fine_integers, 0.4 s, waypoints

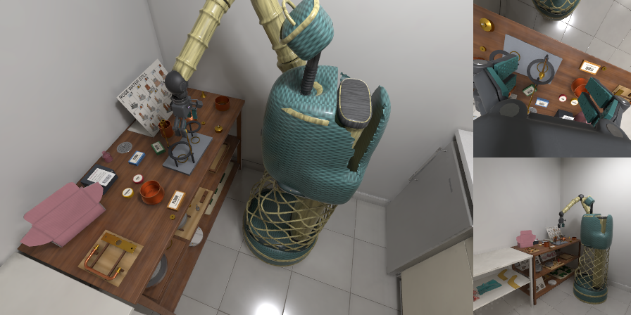R 526 114 318, 0 0 -100, 0 100 0, 112. Base. Camera 85 820 1091, 18 -60 -78, -96 -27 -1
52563,11416,31761,-13,31411,6,11194,0,0,0

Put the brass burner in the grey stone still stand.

52438,10287,33057,255,31409,12,7058,0,0,0
